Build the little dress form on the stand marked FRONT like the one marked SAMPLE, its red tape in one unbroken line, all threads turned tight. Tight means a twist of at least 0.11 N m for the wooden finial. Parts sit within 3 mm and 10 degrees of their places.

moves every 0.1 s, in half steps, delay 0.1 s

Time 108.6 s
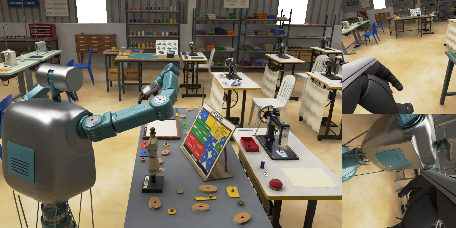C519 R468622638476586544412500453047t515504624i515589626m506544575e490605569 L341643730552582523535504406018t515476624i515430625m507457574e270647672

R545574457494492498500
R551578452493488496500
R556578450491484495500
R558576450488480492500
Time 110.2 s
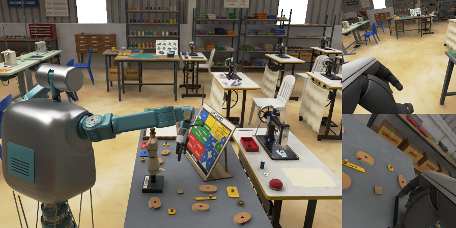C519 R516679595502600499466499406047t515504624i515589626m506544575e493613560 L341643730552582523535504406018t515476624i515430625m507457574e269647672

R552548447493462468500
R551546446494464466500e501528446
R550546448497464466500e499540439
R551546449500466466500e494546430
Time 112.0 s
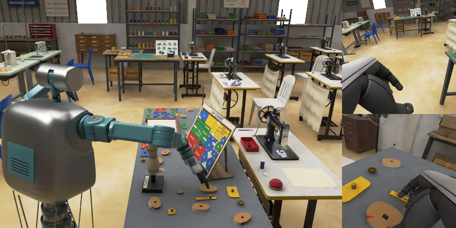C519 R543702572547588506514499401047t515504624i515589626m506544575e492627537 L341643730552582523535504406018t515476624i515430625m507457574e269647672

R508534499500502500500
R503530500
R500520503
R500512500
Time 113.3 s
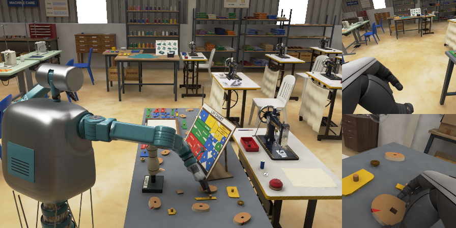C519 R546710572547588505514499401039t515510624i515584626m506544575e493630542 L341643730552582523535504406018t515476624i515430625m507457574e269647672

Rt500499500i500499500
Rt500504500i500496500m500500499
Rt501509499i501491499m500500497
Rt501512499i501489499
Rm500500497
Rt500513499i501487499m500500497
Rm500500497
Rm500500497
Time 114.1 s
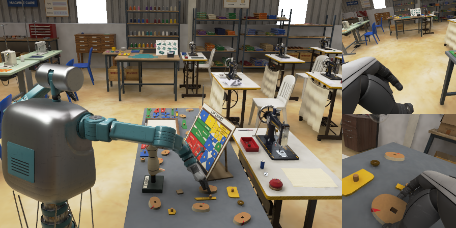C519 R546710572547588505514499401034t515513624i515581625m506544570e493630542 L341643730552582523535504406018t515476624i515430625m507457574e269647672

R500498500m500500497
R500490500
R500478500t501513499m500500497
R498456499
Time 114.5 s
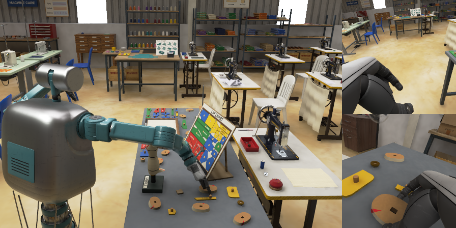C519 R546709572547588505513499401034t515513624i515581626m506544567e493630541 L341643730552582523535504406018t515476624i515430625m507457574e269647672

R495434496m500500497
R494414495
R494400495500498500500
R491394498500494500500m500501499
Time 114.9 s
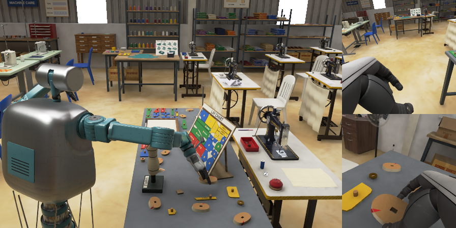C519 R545693571547588506514499401034t515513624i515581626m506544564e491627535 L341643730552582523535504406018t515476624i515430625m507457574e269647672

R489394501500490500500
R489394507500486500500
R490394515498480499500
R491398526498474499500
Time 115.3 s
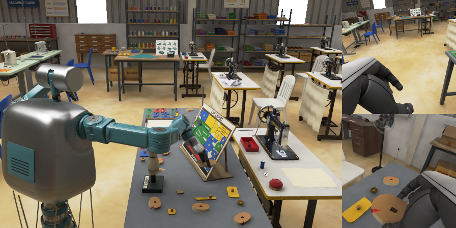C519 R543671572546588510522500403035t515513624i515581626m506545563e488625526 L341643730552582523535504406018t515476624i515430625m507457574e269647672

R493404536500470500500
R495410549500466500500
R496418560501464498500
R499426570501462498500
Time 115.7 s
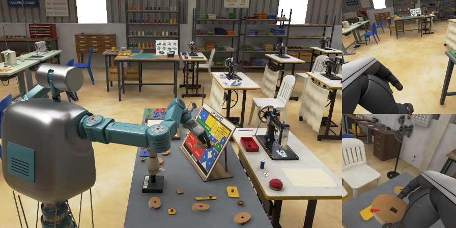C519 R541650581542588520544499410035t515513624i515581626m506545563e488623526 L341643730552582523535504407018t515476624i515430625m507457574e269647672

R501434577500460500500
R502442581500460500500e509470536 Le500500500
R506450586501460498500
R509454589501458498500
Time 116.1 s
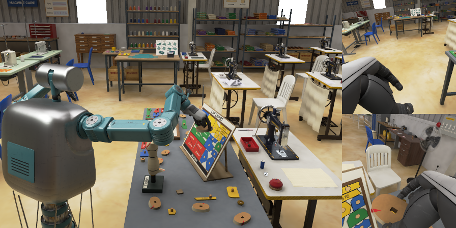C519 R541637598535588532568499427035t515513624i515581626m506545563e490619533 L341643730552582523535504407018t515476624i515430625m507457574e269647672

R509460592500456500500
R512466591501456498500
R515470591501458498500
R519476592500456500500
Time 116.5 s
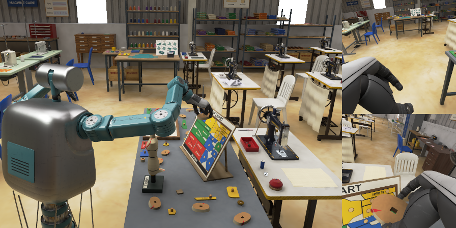C519 R543629618524588541587499452035t515513624i515581626m506545563e492613542 L341643730552582523535504407018t515476624i515430625m507457574e269647672

R524478592500454500500
R530484588501454498500
R534492584501454498500
R537498576503456500500
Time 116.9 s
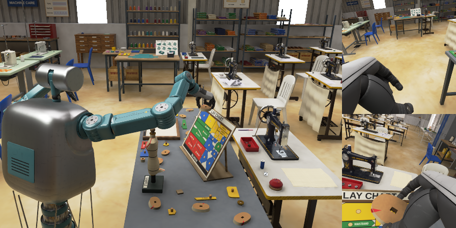C519 R548624637509589546599499483035t515513624i515581626m506545563e492609554 L341643730552582523535504407018t515476624i515430625m507457574e269647672

R541504569503458500500
R540508555501466498500
R534514540501474498500
R525516526500484500500
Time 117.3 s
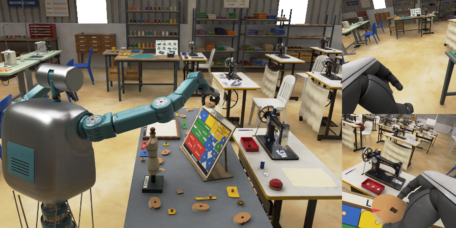C519 R555625650495588547599499511035t515513624i515581626m506545563e491608568 L341643730552582523535504407018t515476624i515430625m507457574e269647672

R517516514
R508510506501498498500
hold
hold
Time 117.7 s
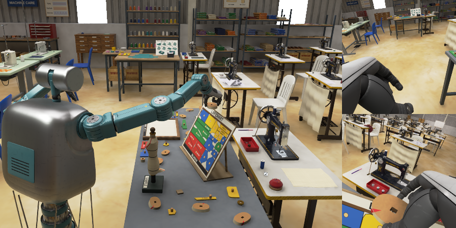C519 R558627653493588546599499517035t515513624i515581626m506545563e490608575 L341643730552582523535504406018t515476624i515430625m507457574e269647672

hold
hold
Rt502513499 B504502500
B510504500
B516507500
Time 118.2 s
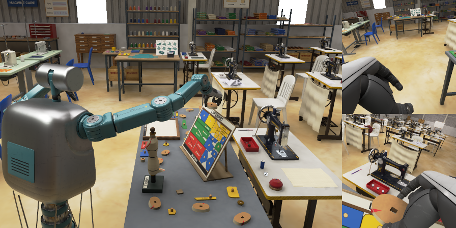C519 R558627653493588547599499517035t515513624i515581626m506545563e490608576 L341643730552582523535504406018t515476624i515430625m507457574e269647672

B523510501
B530513501
B536515501
B541518500
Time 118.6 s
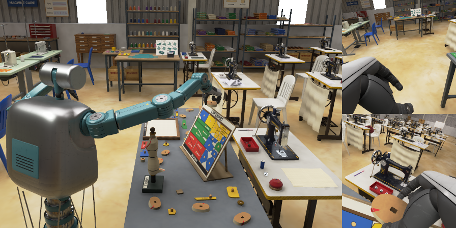C519 R559627664493588547599499517035t516513625i515581626m506545563e491608586 L341643741552582523535504407018t515476624i515430625m507457574e270647683

B546520500
B550522501
B554524501
B558525501
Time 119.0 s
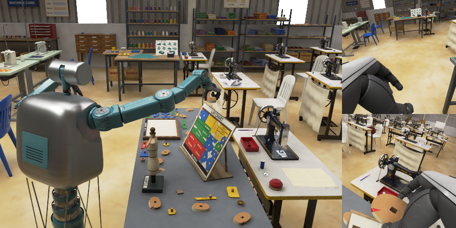C519 R561627686493588547599499517035t516513625i515581626m506545563e493608608 L343643762552582523536504407018t515476624i515430625m507457574e272647704

B561526501
B563528502
B564529501
B565529501
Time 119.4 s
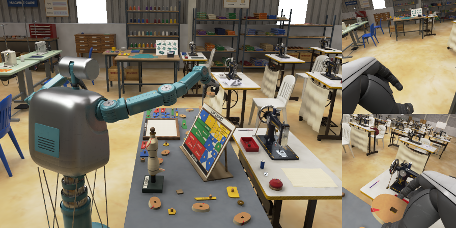C519 R563628716493588547598499517035t516513625i515581626m506545563e496608637 L346643791552582523536504407018t515476624i515430625m507457574e275647732

B566528501
B565528501
B563527501
B561527501
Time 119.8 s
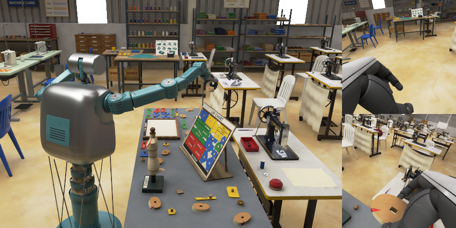C519 R565627744493588547598499518035t516513625i515581626m506545563e498608669 L347643819552582523536504407018t515476624i515430625m507457574e277647763

B559526501
B556524501
B552522501
B547521501
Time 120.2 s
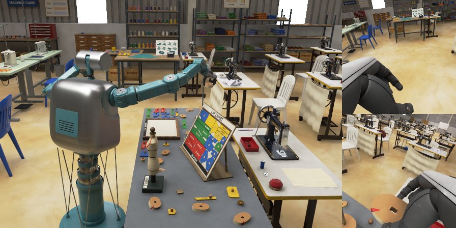C519 R568628777492588546598499518035t516513625i515581626m506545563e501608697 L350643851552582523537503407018t515476624i515430625m507457574e279647791

B542519501
B536516501
B531513501
B525510500
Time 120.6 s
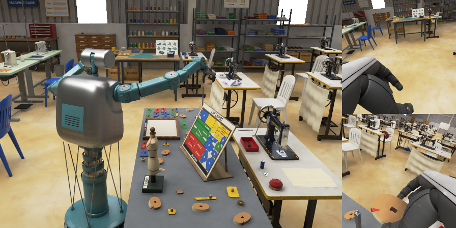C519 R569628798492588546598499518035t516513625i515581626m506545563e502608718 L351643871552582523537503407018t515476624i515430625m507457574e281647811

B518508500
B511505500
B505502500
hold
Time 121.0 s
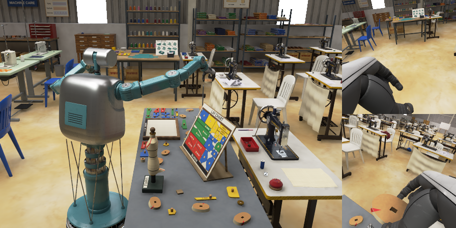C519 R570628807492588546598499518035t516513625i515581626m506545563e503608727 L352643880552582523537503407018t515476624i515430625m507457574e281647820

hold
hold
Rt500512499
hold
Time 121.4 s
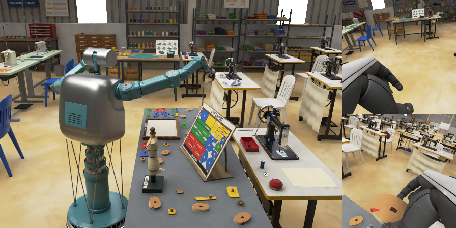C519 R570627807492588547598499518035t516513625i515581626m506545563e503608728 L352643880552582524537504407018t515476624i515430625m507457574e281647821

hold
R495502503
R489506509
R483512517
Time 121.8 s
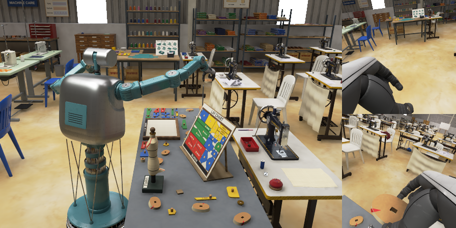C519 R570628807492588547598499518035t515513625i515581626m506545563e503608727 L352643880552582524537504407018t515476624i515430625m507457574e281647821

R479516522
R476520522500502500500
R478520520
R481516516
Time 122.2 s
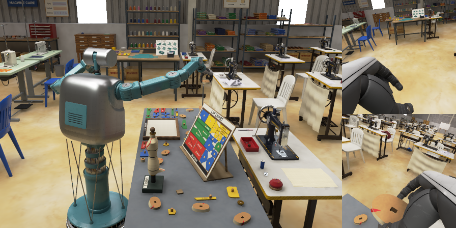C519 R566630811493588546598499518035t515513625i515581626m506545563e504610727 L352643880552582524537504407018t515476624i515430625m507457574e281647821

R489514509
R495512503
R499510502
R500510500
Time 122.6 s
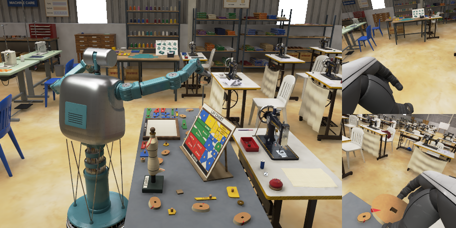C519 R563634814493588547598499517035t515513625i515581626m506545563e504611727 L352643880552582524537504407018t515476624i515430625m507457574e281647821

R500512500
R500516500
R500518500
R500524500
